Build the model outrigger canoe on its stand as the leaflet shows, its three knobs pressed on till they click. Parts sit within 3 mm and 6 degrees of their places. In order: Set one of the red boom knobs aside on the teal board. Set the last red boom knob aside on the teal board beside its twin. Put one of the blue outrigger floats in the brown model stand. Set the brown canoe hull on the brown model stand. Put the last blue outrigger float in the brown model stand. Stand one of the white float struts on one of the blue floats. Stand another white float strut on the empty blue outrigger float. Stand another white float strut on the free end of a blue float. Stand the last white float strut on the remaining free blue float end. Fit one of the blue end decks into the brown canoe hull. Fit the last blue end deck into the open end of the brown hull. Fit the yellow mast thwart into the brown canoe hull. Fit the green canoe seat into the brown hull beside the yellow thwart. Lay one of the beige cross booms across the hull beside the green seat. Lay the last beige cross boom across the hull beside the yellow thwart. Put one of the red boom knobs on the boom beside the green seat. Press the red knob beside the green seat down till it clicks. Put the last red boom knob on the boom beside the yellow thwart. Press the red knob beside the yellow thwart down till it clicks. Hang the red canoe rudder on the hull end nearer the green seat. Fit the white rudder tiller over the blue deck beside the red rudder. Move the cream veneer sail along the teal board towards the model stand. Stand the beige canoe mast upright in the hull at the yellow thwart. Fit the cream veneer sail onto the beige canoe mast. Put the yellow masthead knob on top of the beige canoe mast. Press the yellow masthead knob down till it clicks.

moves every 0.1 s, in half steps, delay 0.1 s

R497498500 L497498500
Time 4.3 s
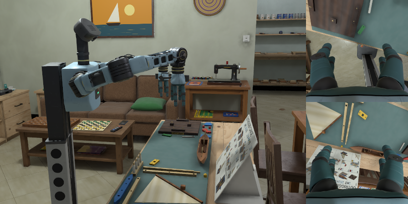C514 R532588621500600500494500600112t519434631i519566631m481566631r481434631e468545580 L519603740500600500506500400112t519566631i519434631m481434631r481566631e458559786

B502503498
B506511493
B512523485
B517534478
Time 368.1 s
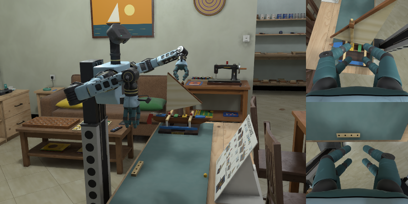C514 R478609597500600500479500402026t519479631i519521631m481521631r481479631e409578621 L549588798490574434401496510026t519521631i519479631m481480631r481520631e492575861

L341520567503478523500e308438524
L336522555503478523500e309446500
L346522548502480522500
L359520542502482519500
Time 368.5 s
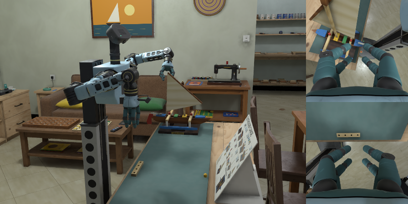C514 R478609597500600500479500402026t519479631i519521631m481521631r481479631e409578621 L524591810490575434401484497026t519521631i519479631m481480631r481520631e461565867

L382516536501486517500
L405514528501488514500
L431510520500492510500
L454506514501494507500e454510481
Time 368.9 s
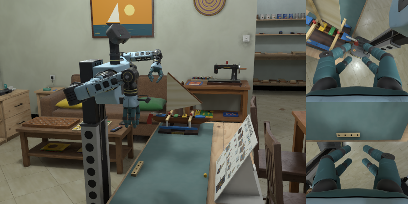C514 R478609597501600500479500402026t519479631i519521631m481521631r481479631e410579621 L506594816490574434404476487026t519521631i519479631m481480631r481520631e437561862

L474504509
hold
hold
hold
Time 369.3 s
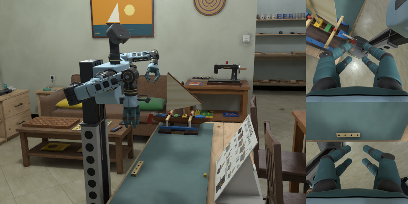C514 R478609597500600500479500402026t519479631i519521631m481521631r481479631e410578621 L501594818490574434404474486026t519521631i519479631m481480631r481520631e431562859

hold
B500497500
B500490500
B500478500
B500467499
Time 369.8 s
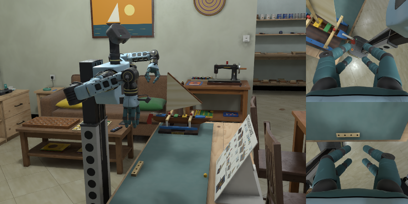C514 R478608596500600500479500402026t519479631i519521631m481521631r481479631e409578619 L501595817490574434405474486026t519521631i519479631m481480631r481520631e431562858

B500457499
B500449499
B499443499
B499440499
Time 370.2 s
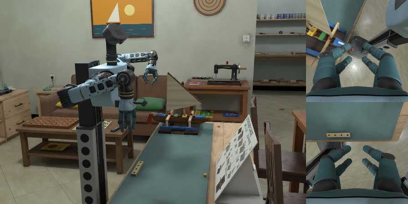C514 R474609578500600500479500402026t519479631i519521631m481521631r481479631e405578602 L497594799489574434404474486026t519521631i519479631m481480631r481520631e427562841

B500439499
B500441499
B500445499
B499451499
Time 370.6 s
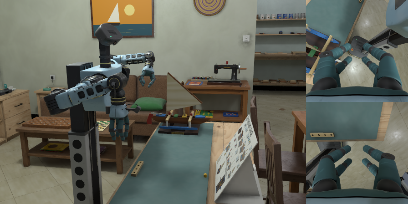C514 R467609553501600500478500402026t519479631i519521631m481521631r481479631e399578577 L492594773489574434404474486026t519521631i519479631m481480631r481520631e422562815

B500459499
B500469499
B500480500
B500491500
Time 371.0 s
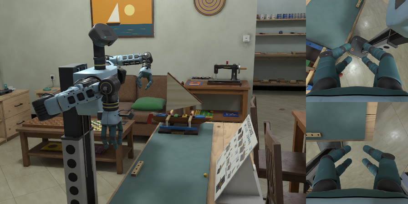C514 R463609534501600501478501402026t519479631i519521631m481521631r481479631e395578559 L488594754489575434404474486026t519521631i519479631m481480631r481520631e419562798

hold
hold
hold
hold
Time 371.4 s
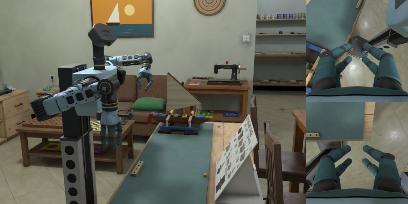C514 R463608533500600500478500402026t519479631i519521631m481521631r481479631e394578557 L488595754489574434404474487026t519521631i519479631m481480631r481520631e418562795

hold
hold
hold
hold
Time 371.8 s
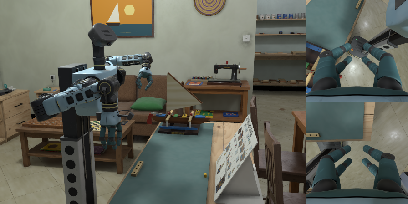C514 R462609532501600500478500402026t519479631i519521631m481521631r481479631e394578557 L488594753489574434404474486026t519521631i519479631m481480631r481520631e418562795

R524510517
R549524532
R583540551
R605552566
